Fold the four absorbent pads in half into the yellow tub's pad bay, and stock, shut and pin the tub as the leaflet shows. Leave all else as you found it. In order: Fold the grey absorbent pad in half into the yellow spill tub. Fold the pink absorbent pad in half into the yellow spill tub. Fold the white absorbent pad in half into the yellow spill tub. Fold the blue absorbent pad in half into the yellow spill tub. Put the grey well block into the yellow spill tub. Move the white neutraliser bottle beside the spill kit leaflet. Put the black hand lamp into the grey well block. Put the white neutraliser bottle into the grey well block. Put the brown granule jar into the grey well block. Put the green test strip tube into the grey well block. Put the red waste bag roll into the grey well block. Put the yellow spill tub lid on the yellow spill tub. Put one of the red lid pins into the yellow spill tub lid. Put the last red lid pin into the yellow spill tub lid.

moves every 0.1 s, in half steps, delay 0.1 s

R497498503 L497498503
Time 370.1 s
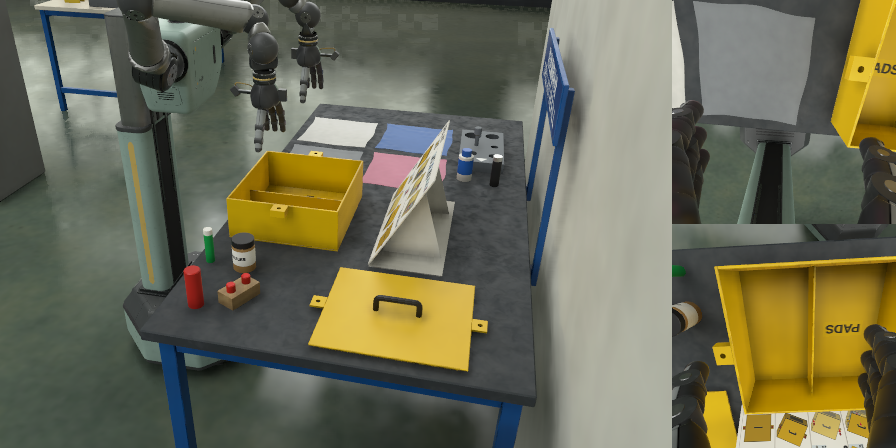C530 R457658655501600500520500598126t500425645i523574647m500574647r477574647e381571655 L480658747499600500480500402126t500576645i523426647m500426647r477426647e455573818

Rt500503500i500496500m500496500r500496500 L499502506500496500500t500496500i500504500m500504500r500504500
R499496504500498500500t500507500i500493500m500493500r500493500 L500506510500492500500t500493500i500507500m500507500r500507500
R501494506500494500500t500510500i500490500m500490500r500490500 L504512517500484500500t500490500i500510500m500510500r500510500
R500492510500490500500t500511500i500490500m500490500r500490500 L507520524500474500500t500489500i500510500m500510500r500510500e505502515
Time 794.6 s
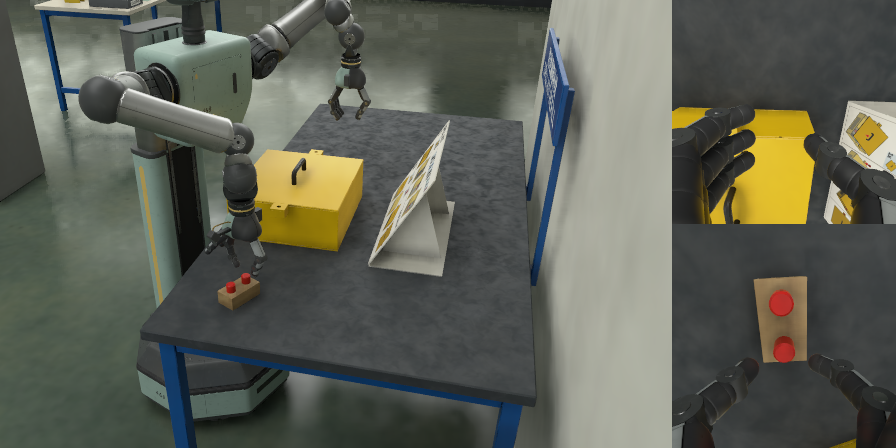C530 R450706569500600500421500562042t500469645i523603629m500529647r477603629e381607572 L513667720500600499596500473041t500526645i523467646m500468647r477467647e502589794

hold
hold
hold
R500498502
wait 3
R498502502502502502500t500503500m500496500
R498508502t500502500m500497500
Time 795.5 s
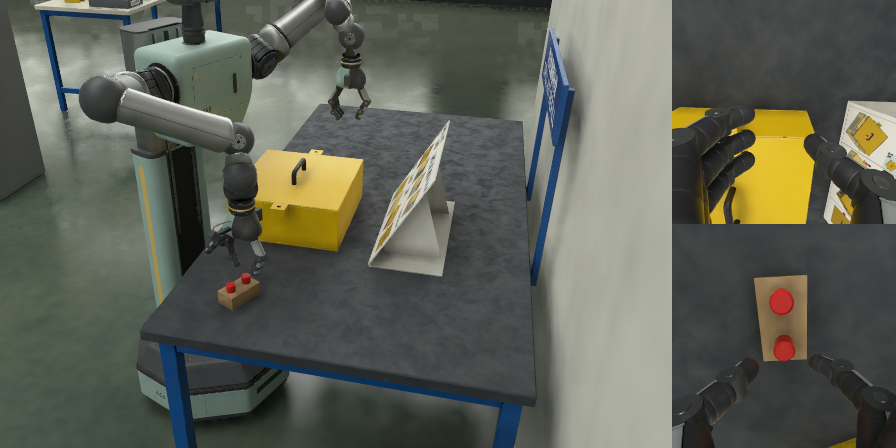C530 R450706569500600500421500562042t500469645i523603629m500529647r477603629e382607572 L513667720500600499596500473041t500526645i523467646m500468647r477467647e502589794

R498514500503502505500t500505499i500497503m500491498r500498502
R498520498505500505500t500502500i500500501m500498500r500500499
R498522498505500505500t500502500m500496500r500500499
R496522499503500505500i500501499m500502501
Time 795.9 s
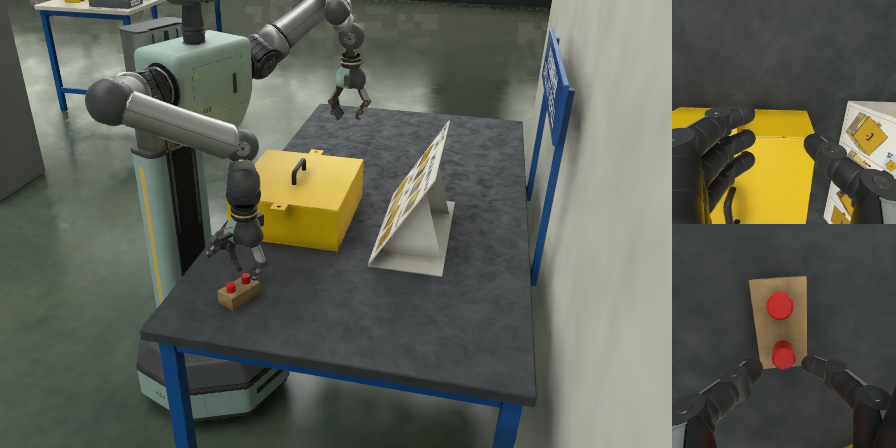C530 R450710569496600503422495562032t500473644i523602630m500523646r477601631e385608572 L513667720500600499596500473041t500526645i523467646m500468647r477467647e502589794

R496520501r500504496
R498516502r500504496
R498510502r500504496
R500506502m500501500
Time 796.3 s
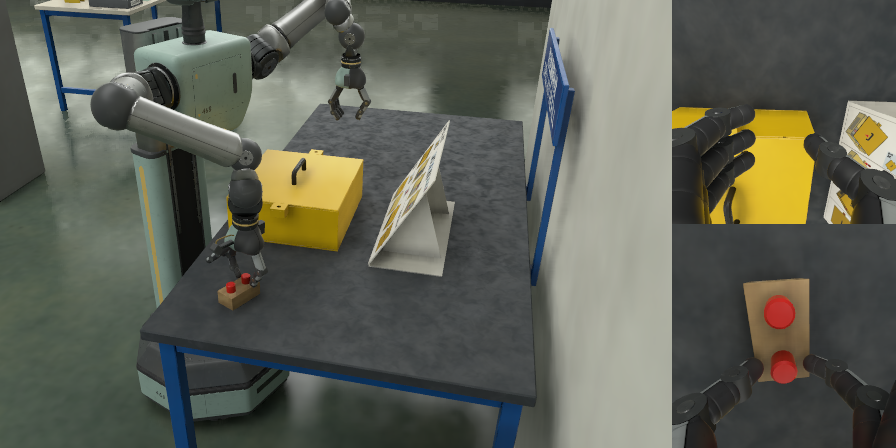C530 R450714569494600504422493562033t500473644i523601630m500524647r477599632e387610572 L513667720500600499596500473041t500526645i523467646m500468647r477467647e502589794

hold
R498504502502500500500t500499501
Rr500504496
hold
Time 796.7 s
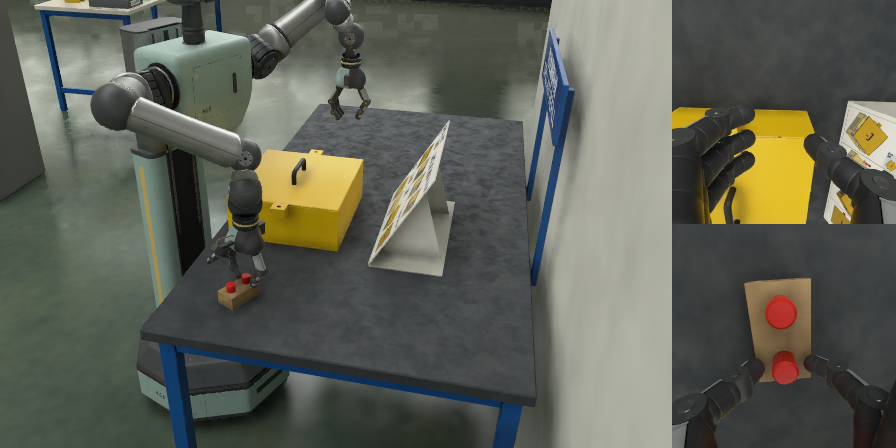C530 R450714568495600504422494562032t500474644i523601630m500525647r477599633e387611572 L513667720500600499596500473041t500526645i523467646m500468647r477467647e502589794

Rt500500501m500498500
R495500503t500503501m500495500
R495496503t500504501
R497496503m500495500
Rt500505500m500495500
Rt500501500m500495500
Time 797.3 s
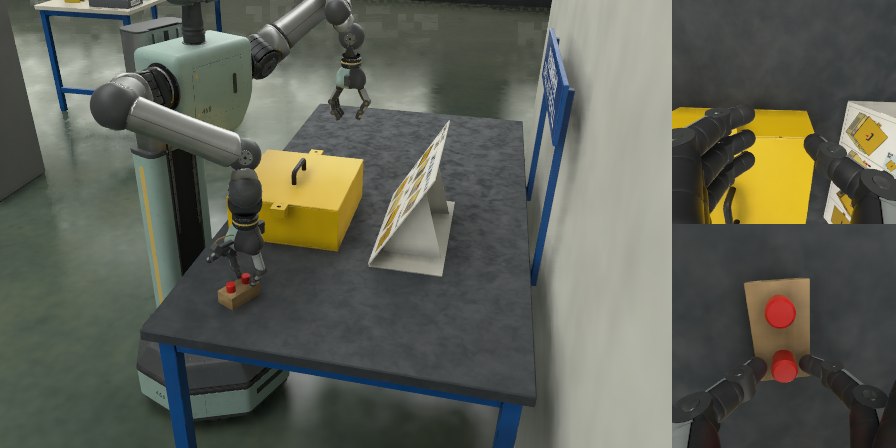C530 R450714569495600504422493562026t500477645i523601630m500520647r477598633e387610572 L513667720500600499596500473041t500526645i523467646m500468647r477467647e502589794

Rm500495500
Rt500502499m500498499
Rt500507498i500500499m500493497r500503497
Rt500511497i500497503m500487495r500499500
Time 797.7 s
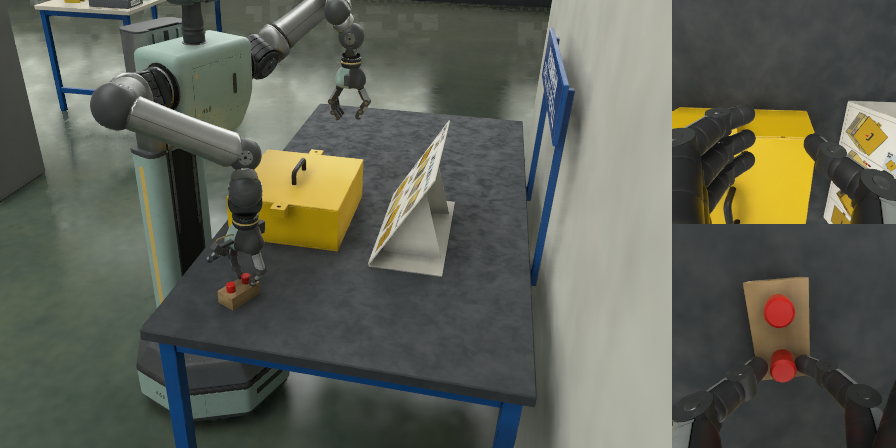C530 R450714569495600504422493562022t500477645i523601630m500517647r477598633e387610572 L513667720500600499596500473041t500526645i523467646m500468647r477467647e502589794

Rt500513496i500494505m500485494r500497503
Ri500493505r500495503
Ri500493505r500496503
Ri500493505r500495503
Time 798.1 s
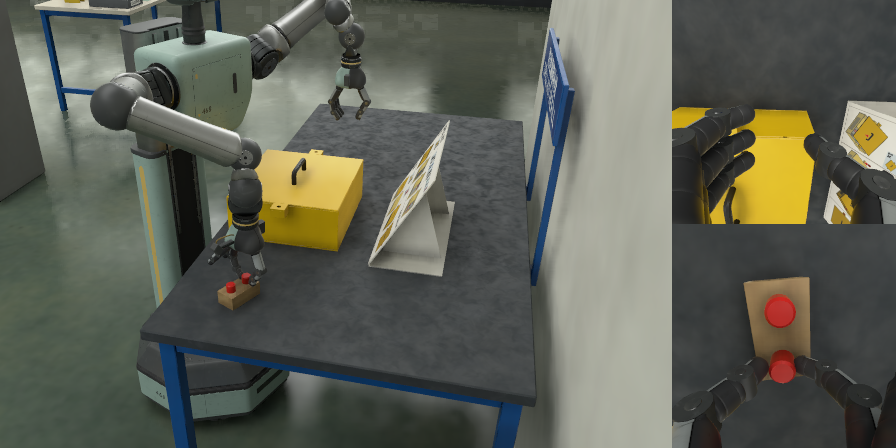C530 R450714569495600504422493562020t500477645i523595635m500515646r477594637e387610572 L513667720500600499596500473041t500526645i523467646m500468647r477467647e502589794

Ri500493504r500493504
Ri500494504r500495503
Ri500495503r500495503
Ri500495503r500494503
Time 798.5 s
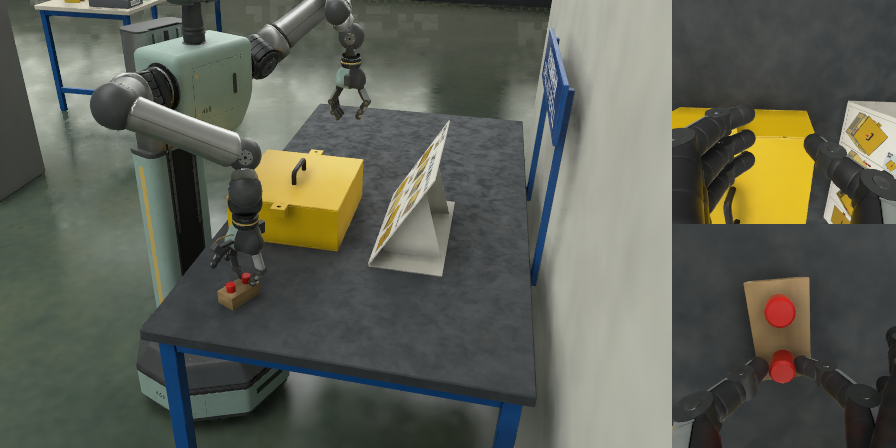C530 R450714569495600504422493562020t500478645i523587641m500515646r477587641e387610572 L513667720500600499596500473041t500526645i523467646m500468647r477467647e502589794

Ri500497501r500496502
Ri500498501r500497502
Ri500498501r500497501
Ri500497501
Ri500498501r500499500
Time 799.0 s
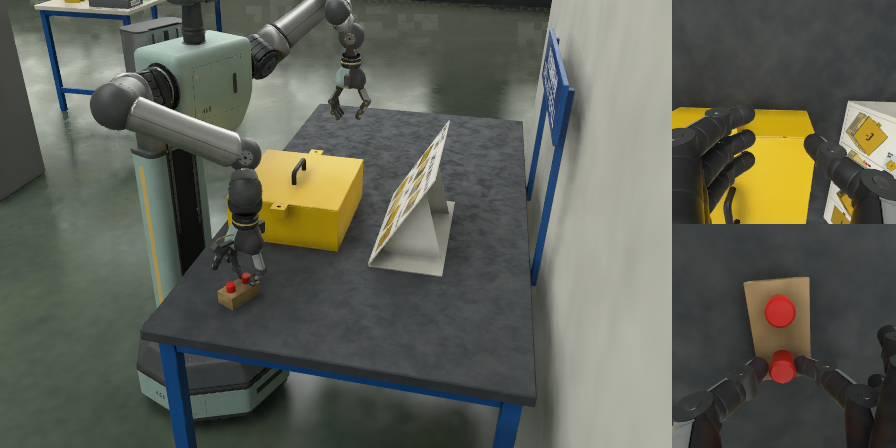C530 R450714569495600504422493562020t500478645i523581644m500515646r477579645e387610572 L513667720500600499596500473041t500526645i523467646m500468647r477467647e502589794

Ri500498501r500498501
Ri500498501
hold
Ri500499500r500499500
Ri500499500
Ri500499500
R498498502
R498494502
R498490502
R498486500
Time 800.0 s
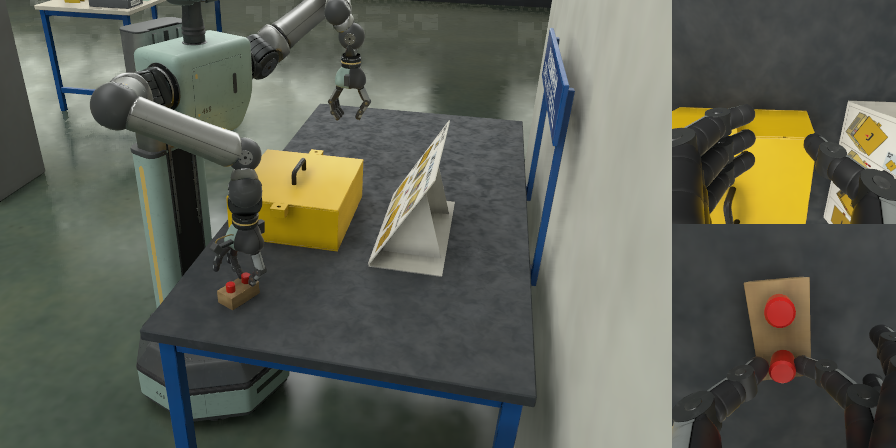C530 R450713569494600504422493562020t500478645i523577645m500515646r477577645e387610572 L513667720500600499596500473041t500526645i523467646m500468647r477467647e502589794

R498482500
R500482502
R500482502t500511496m500486494
R500482502
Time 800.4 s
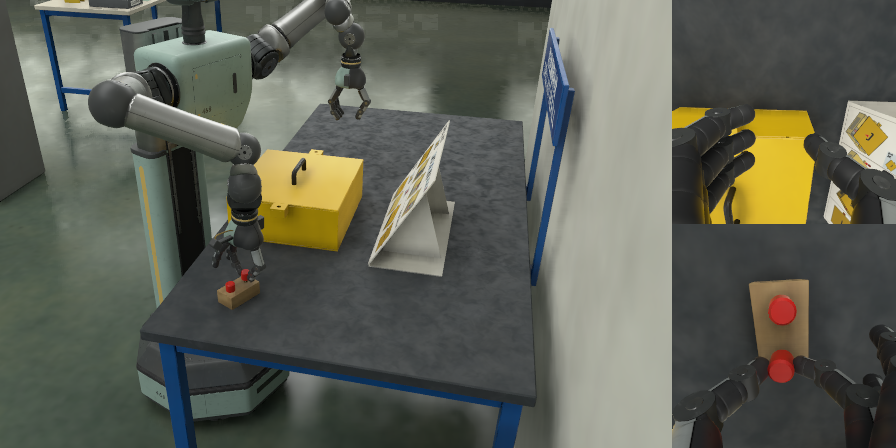C530 R450710569495600504422493562017t500480645i523577645m500514645r477577645e386609572 L513667720500600499596500473041t500526645i523467646m500468647r477467647e502589794

R500482500
R498482500
R498482502
R498484502
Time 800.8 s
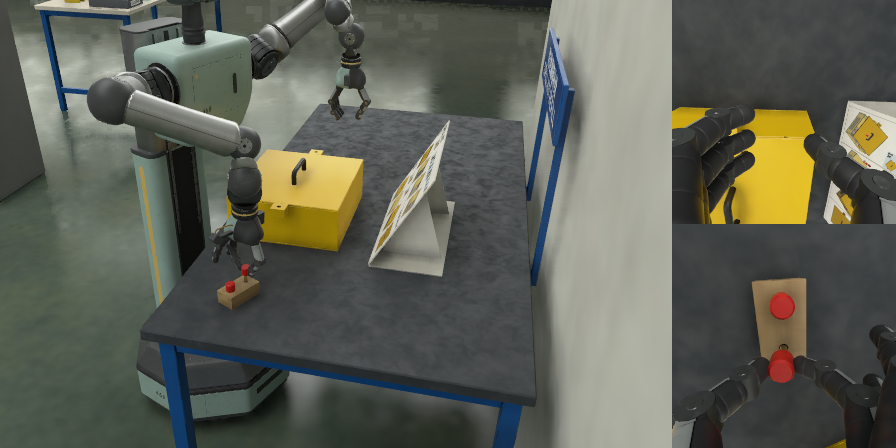C530 R450707569495600505422493562016t500480645i523577645m500514645r477577645e385607573 L513667720500600499596500473041t500526645i523467646m500468647r477467647e502589794

R500484502
R500484500
R498486502
R498490502
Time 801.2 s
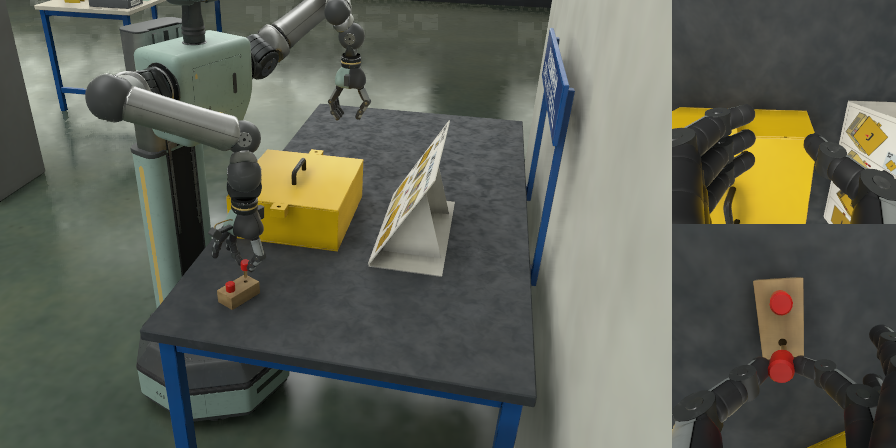C530 R450703569495600504422493562016t500480645i523577645m500514645r477577645e385606573 L513667720500600499596500473041t500526645i523467646m500468647r477467647e502589794

hold
hold
hold
R501490506498498498500
R503476515497494497500
